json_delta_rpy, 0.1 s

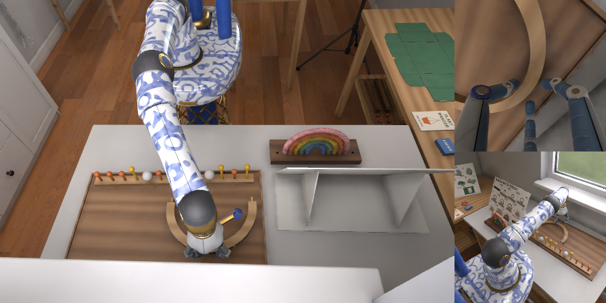R 677 134 44, -2 0 -100, 100 4 -2, 42, tips 0 -29 147, 25 14 147, -25 14 146. Base. Camera 939 229 836, -59 -6 -81, -4 100 -4

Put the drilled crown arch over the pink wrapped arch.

{"arm": {"position": {"x": -0.1, "y": 0.3, "z": -1.6}, "grip": 0.30}}
